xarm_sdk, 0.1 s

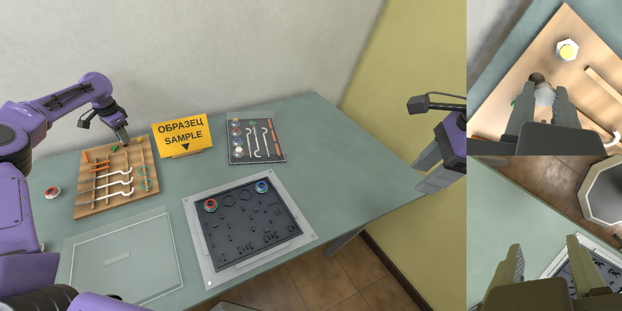R 441 -299 1110, 0 0 -100, -98 20 0, 50. L 582 544 908, 0 0 -100, -43 -90 0, 23. Base. Camera 128 18 1433, 65 15 -74, 22 -98 0
right.set_servo_cartesian([441.2, -298.6, 1109.7, 179.9, -0.1, -101.5])
right.set_gripper_position(451)
left.set_servo_cartesian([582.0, 544.0, 907.9, -179.8, -0.2, -25.4])
left.set_gripper_position(207)
base.move(0.0, 0.0, 0.0)

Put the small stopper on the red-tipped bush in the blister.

right.set_servo_cartesian([440.6, -298.9, 1109.9, 179.9, -0.1, -101.5])
left.set_servo_cartesian([553.2, 481.2, 931.7, -180.0, -0.2, -25.5])
left.set_gripper_position(135)
base.move(0.1, 0.0, 0.0)
